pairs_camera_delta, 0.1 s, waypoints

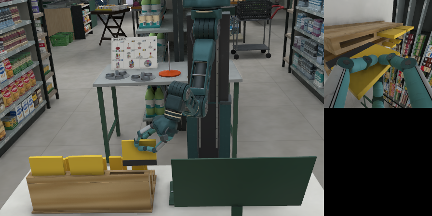R -81 134 1236, -77 58 26, -53 -81 24, 9, tips 0 -10 150, 8 5 150, -17 10 154. Base. Camera 1696, -5 -93 -37

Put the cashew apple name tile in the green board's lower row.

position x=+52 y=-14 z=+21 rotation rx=+0.9 ry=+0.0 rz=-0.3 grip=-9 thumb thumb_x=+0 thumb_y=+2 thumb_z=-1 index index_x=-4 index_y=-3 index_z=-3 middle middle_x=+13 middle_y=-7 middle_z=-6 | base forward=+0 left=+0 turn_left=+0.0
